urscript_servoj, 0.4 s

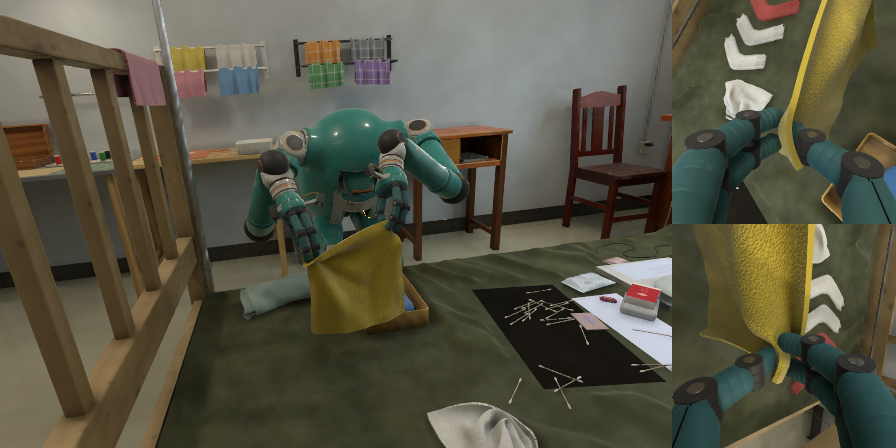R joints 78 40 10 100 38 -97 8, 710 -275 280, 64 20 -74, 74 10 67, 0, tips 0 -12 145, 12 3 147, -12 6 147. L joints 103 22 -34 94 27 -94 84, 671 -81 306, 64 -28 -71, -74 -46 -49, 0, tips 0 8 147, 12 -8 148, -12 -9 148. Torso joints 171. Base. Camera 1448 -365 597, -93 19 -32, 22 97 -6
servoj([1.3602, 0.6997, 0.1769, 1.7503, 0.6577, -1.6981, 0.1399]) # right
rq_move(255) # right
set_thumb([0.000, -0.012, 0.145]) # right
set_index([0.012, 0.003, 0.147]) # right
set_middle([-0.012, 0.006, 0.147]) # right
servoj([1.7966, 0.3768, -0.5869, 1.6489, 0.4688, -1.6412, 1.4651]) # left
rq_move(255) # left
set_thumb([0.000, 0.008, 0.147]) # left
set_index([0.012, -0.008, 0.148]) # left
set_middle([-0.012, -0.009, 0.148]) # left
set_torso([0.171])
set_base([0.000, 0.000, 0.0000])

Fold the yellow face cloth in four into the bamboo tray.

servoj([1.3176, 0.7596, 0.2535, 1.7007, 0.7219, -1.6718, 0.0564]) # right
set_thumb([0.000, 0.001, 0.141]) # right
set_index([0.012, -0.006, 0.143]) # right
set_middle([-0.012, -0.003, 0.143]) # right
servoj([1.8534, 0.2750, -0.6202, 1.5181, 0.4314, -1.6044, 1.4794]) # left
set_thumb([0.000, -0.004, 0.141]) # left
set_index([0.012, 0.001, 0.144]) # left
set_middle([-0.012, 0.001, 0.144]) # left
